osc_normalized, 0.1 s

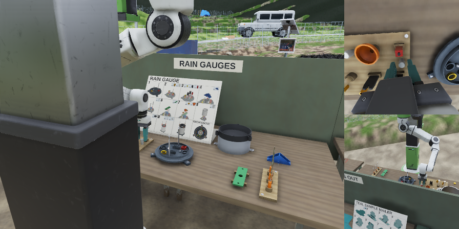R 625 279 37, 0 0 -100, 7 -100 0, 32. Base. Camera -340 -272 548, 88 35 -33, 36 -93 0

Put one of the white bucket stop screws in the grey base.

[0.001, 0.001, -0.006, 0.000, 0.000, 0.000, 0.72, 0.000, 0.000, 0.000]
